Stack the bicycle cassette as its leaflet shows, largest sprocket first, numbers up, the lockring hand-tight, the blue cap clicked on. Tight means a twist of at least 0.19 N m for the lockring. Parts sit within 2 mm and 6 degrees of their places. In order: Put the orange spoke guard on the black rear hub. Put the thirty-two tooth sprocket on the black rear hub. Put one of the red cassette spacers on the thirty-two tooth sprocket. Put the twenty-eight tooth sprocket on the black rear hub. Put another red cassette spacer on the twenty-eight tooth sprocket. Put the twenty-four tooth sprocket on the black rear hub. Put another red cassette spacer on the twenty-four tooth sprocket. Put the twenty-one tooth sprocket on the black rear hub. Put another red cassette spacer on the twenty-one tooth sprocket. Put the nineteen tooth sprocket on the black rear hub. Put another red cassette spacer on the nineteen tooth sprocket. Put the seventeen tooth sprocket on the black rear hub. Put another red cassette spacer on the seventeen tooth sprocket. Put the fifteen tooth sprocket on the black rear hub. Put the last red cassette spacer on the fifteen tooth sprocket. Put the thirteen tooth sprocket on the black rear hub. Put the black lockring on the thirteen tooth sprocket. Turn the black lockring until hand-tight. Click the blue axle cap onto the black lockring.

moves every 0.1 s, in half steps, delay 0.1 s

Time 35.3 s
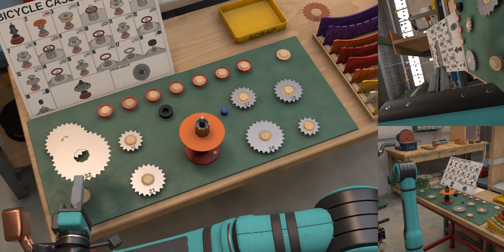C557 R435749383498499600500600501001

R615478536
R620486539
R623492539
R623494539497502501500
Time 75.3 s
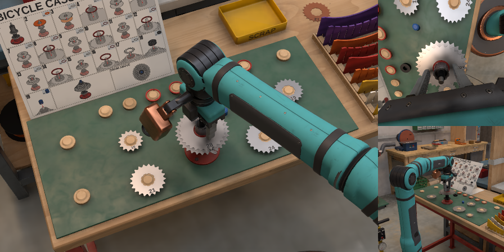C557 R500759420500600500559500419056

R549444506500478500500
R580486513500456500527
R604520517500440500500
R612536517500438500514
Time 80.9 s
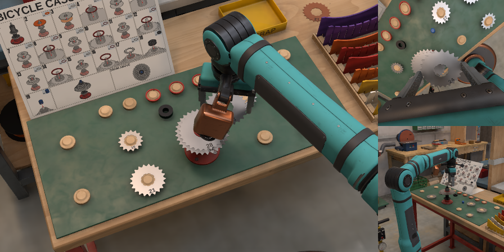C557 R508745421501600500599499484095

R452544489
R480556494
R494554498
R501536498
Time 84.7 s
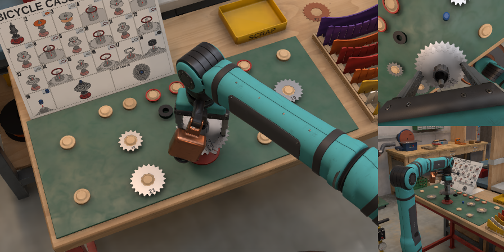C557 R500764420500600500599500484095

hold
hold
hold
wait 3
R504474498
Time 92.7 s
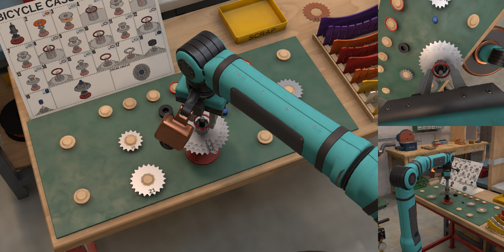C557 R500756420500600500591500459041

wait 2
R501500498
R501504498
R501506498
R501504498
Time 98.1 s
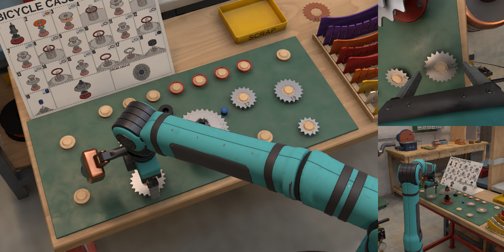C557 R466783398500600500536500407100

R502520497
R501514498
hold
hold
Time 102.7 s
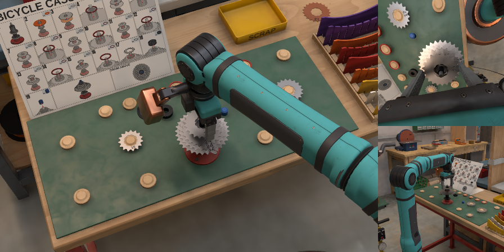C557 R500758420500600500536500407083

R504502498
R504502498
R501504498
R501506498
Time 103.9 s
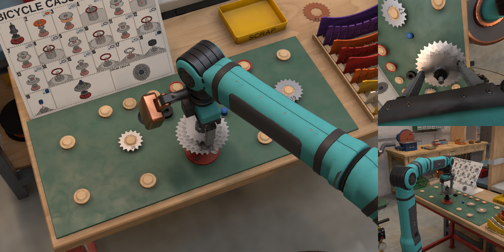C557 R500763420500600500536500407083

hold
R504498498500500500514
hold
hold
R501498498
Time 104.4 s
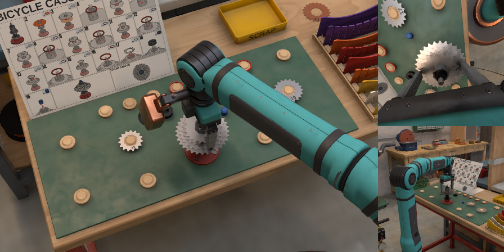C557 R500763420500600500536500407097

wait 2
R501474498
R502450501499500502497
R497420512501498503507
R493410529500496500492
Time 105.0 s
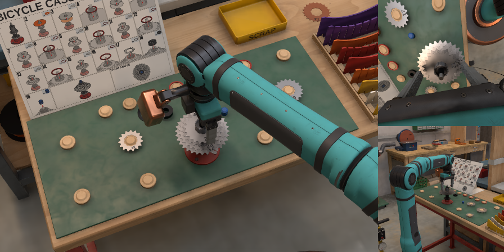C557 R500756420500600500536500407094

R480428563500490500500
R470456593500486500489
R462478614500482500500
R461484620501482498491
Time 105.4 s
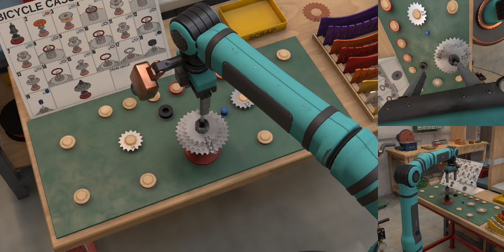C557 R496746432499600500542500409077

R462488622501482498500
R463492620501482498491
R465508614502480501500
R467528603502480501500
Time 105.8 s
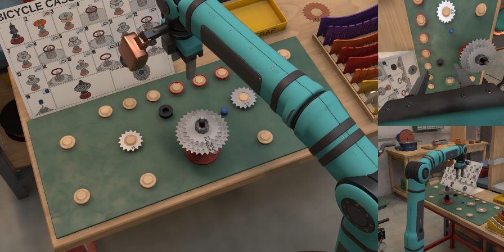C557 R488744454500600500552500415059

R477556578502486501500
R485578552
R492592526
R499598509
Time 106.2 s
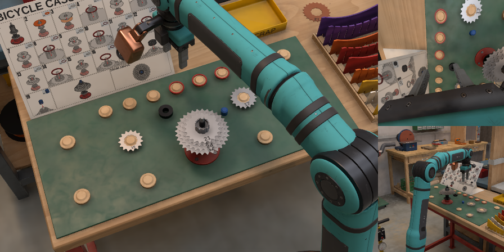C557 R483758468500600500559500419059

R502602501
R503598499
R503584499
R501568498
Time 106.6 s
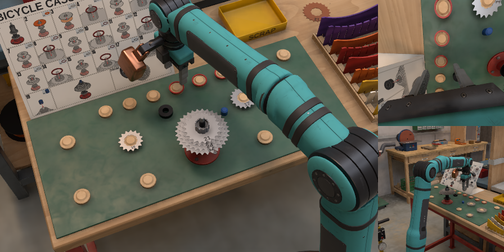C557 R483774469500600500559500419059

R502546497
R502528497
R503512499
hold
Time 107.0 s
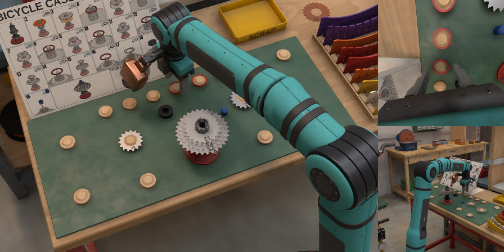C557 R483783469500600500559500419059

hold
hold
R502506497
R502516497
R501518498
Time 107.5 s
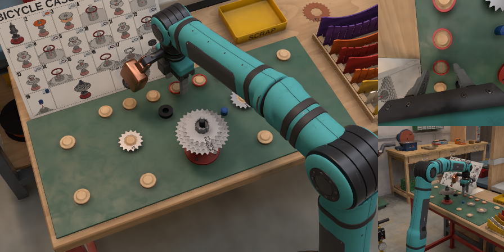C557 R483783469500600500559500419059

R503514499
hold
R503500499
hold
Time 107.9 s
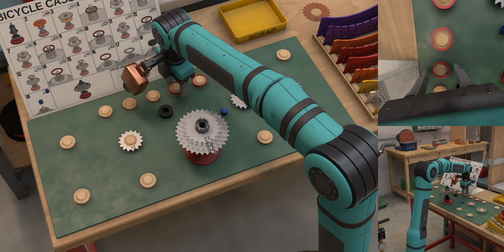C557 R483787469500600500559500419059

R501498498500500500460
R501498498500500500460
R501496498500500500460
R501496498500500500490
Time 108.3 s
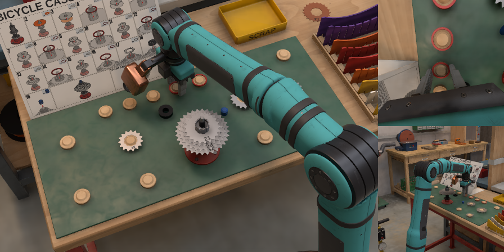C557 R483787469500600500559500419041

R503496499500500500490
R503498499500500500490
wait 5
R502480497
R502458497
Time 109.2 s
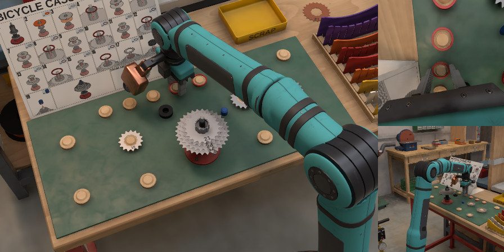C557 R483786469500600500559500419041

R501428498
R502408497
R504390493
R508382484
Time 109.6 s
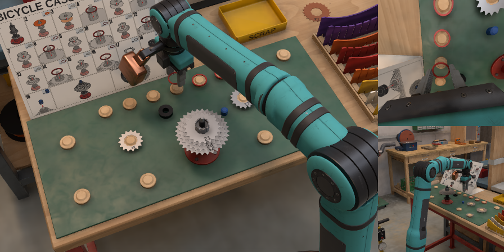C557 R483774469500600500559500419041

R513384466
R519392446
R528410422
R533430404
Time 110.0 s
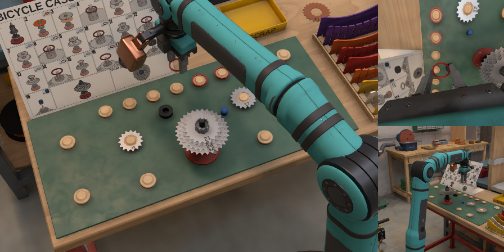C557 R485754462500600500559500419041

R537454390
R542472383
R541484381
R540490382
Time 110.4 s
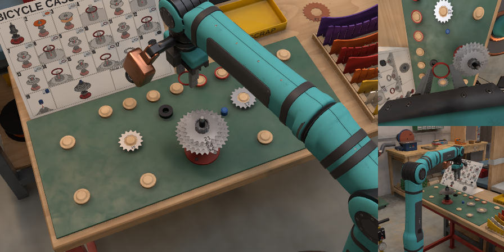C557 R492746442500600501559501419041

R538494388
R535502401
R526522428
R513542458
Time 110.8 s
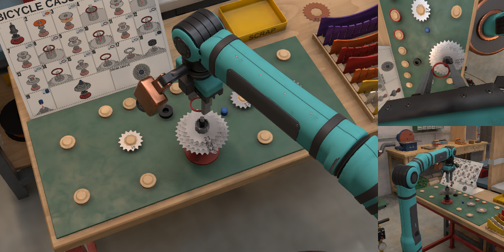C557 R499746423500600501559501419041

R507554483
R503554495
R502534497
hold
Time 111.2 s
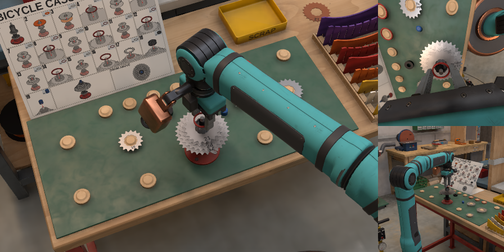C557 R500756420500600500559500419041

hold
R501498498
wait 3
R501500498
R501504498
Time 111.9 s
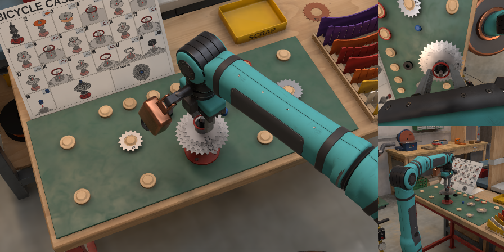C557 R500757420500600500559500419041

R501506498
R503504499
R503502499
R501502498
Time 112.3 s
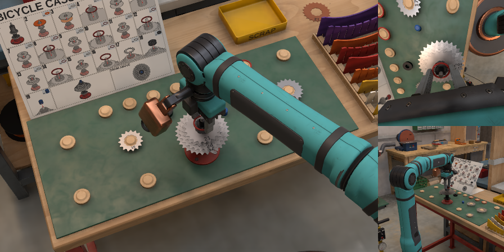C557 R500758420500600500559500419041

R502504497
R502508497
R501510498
R501510498
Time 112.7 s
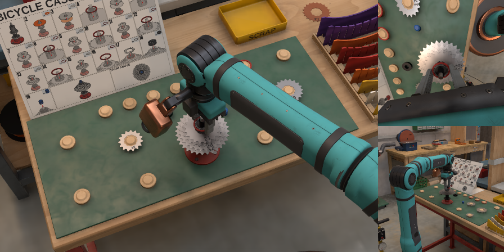C557 R500759420500600500559500419041

R501512498
R501512498
R501508498
hold
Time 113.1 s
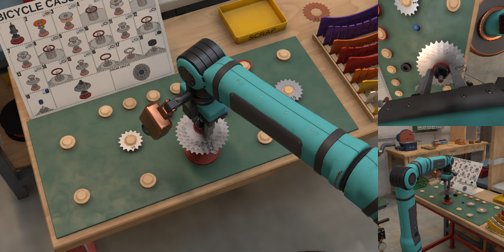C557 R500762420500600500559500419041

hold
hold
R503498499500500500515
hold
hold
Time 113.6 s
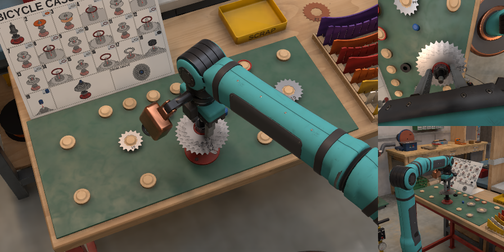C557 R500762420500600500559500419055

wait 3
R501476498
R503452499500500500503
R518430509500502500500
R538428523500504500505
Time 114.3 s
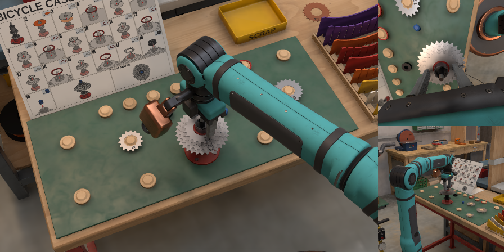C557 R500758420500600500559500419059

R565454543500508500500
R587490558500510500506
R599518568500512500500
R604526571500514500505
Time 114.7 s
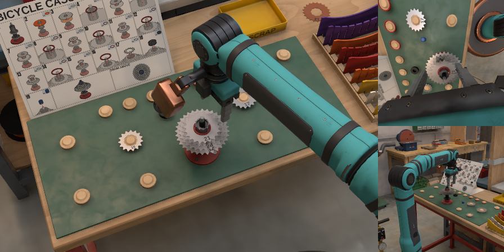C557 R510750427500600500555500417070

R604526571501514498500
R604526571501512498506
R605526570501512498500
R604526571501512498505
